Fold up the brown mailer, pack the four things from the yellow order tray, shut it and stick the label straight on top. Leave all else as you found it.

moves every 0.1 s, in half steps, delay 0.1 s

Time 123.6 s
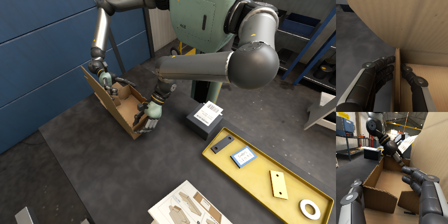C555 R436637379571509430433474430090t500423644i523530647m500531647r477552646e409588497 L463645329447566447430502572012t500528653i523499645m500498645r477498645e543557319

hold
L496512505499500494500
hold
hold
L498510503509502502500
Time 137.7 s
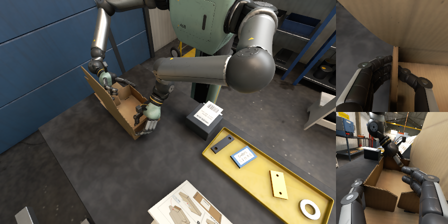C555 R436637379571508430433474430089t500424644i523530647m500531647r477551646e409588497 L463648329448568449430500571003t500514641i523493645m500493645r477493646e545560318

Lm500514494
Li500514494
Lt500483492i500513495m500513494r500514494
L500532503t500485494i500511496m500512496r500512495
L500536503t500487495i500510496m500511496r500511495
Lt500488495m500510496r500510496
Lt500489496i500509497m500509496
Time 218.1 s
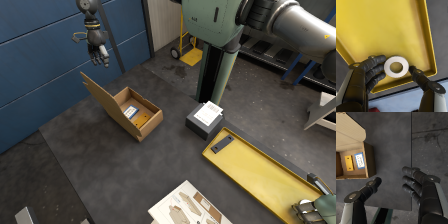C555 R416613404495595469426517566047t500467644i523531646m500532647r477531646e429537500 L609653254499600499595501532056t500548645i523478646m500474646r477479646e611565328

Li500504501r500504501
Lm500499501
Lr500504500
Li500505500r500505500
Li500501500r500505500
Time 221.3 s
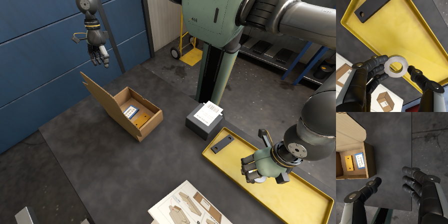C555 R416613404495595470426517566047t500467644i523531646m500532647r477531646e429537500 L566634280496600496600504495052t500545645i523483646m500475646r477486646e621554333

L381486570501528498500e418456493
L385488568501528498500e414466495
L385486568501530498500e407474497
L385488568501530498500e402480501
L386488567503528500500e395484506
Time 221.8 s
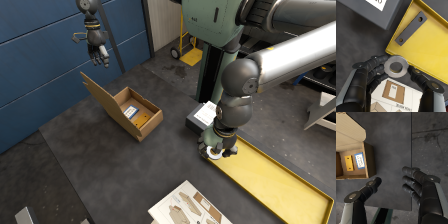C555 R416613404495595470426517566047t500467644i523531646m500532647r477531646e429537500 L531631301498600498594501465052t500545645i523482647m500475646r477486646e599544331

L382486569503530500500e389478516
L384488570501530498500e384468530
L384488570501528498500e382478536
L387486570501524498500e384492540
L393492575500516500500e393502542
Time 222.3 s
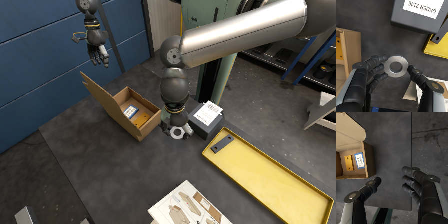C555 R415613404495595469426517566047t500467644i523531646m500532647r477531646e429537500 L498628320499600500580500441052t500545645i523482647m500475646r477486646e570537337

L397494580499508502500e398506548
L400496582500504500500e398512555
L399496584e398516565
L399498584e400520575
L400504585e400530585
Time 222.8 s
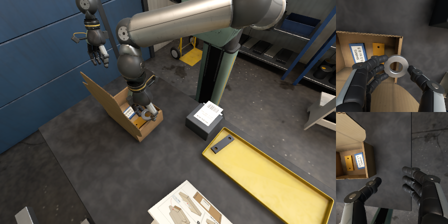C555 R415613404495595469426517566047t500467644i523531646m500532647r477531646e429537500 L472627340501600500575500434052t500545645i523482647m500475646r477486646e542538352

L410522572e409540587
L424546560
L447574540
L475590519
L495580504
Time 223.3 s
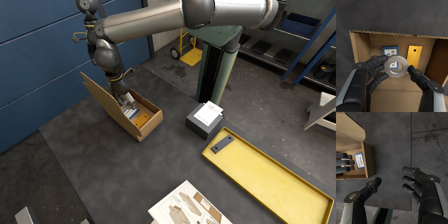C555 R415613404495595469426517566047t500467644i523531646m500532647r477531646e429537500 L446638361501600500575499434052t500545645i523482647m500475646r477486646e519550373

L504554498
L506526499
hold
hold
hold
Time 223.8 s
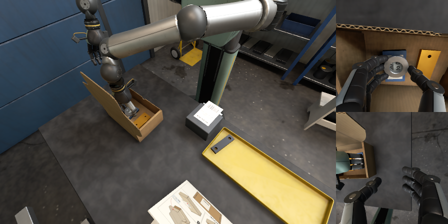C555 R416613404495595469426517566047t500467644i523531646m500532647r477531646e429536500 L444650361500600500575500434052t500545645i523483646m500475646r477486646e517559373

L506500499t500484498i500508497m500507498r500508497
L506498499t500495500i500503500m500502500r500503500
L506492499t500501500i500499500m500499500r500499500
L507480500
L515438496i500499500m500499500
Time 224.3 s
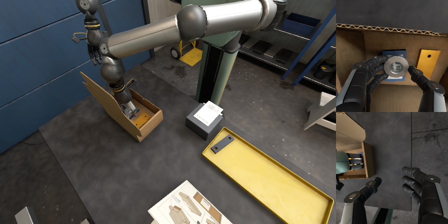C555 R415613404495595469426517566047t500467644i523531646m500532647r477531646e429537500 L444650361500600500575500434054t500546645i523482647m500474647r477486647e517559373

L528398489t500501500m500499500r500499500
L556400470t500503500i500495500m500495500r500494500e550424458
L582432452t500506500i500488500m500488500r500487500e571432436
L599462432t500509500i500482500m500485500r500482500e582454425
L603486420t500511500i500479500m500485500r500478500e587474425
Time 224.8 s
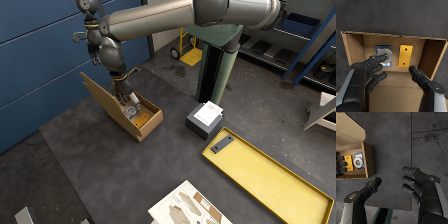C555 R415613404495595469426517566047t500467644i523531646m500532647r477531646e429537500 L455630355500600499575500434062t500549645i523477647m500469647r477480646e529542363

L605498414i500482500m500489500r500480500
L604498416t500504500r500486500
L611500421500500500500t500501500
L613498430497504500500t500499500e598490454
L624494443496508502500t500498500e612484462
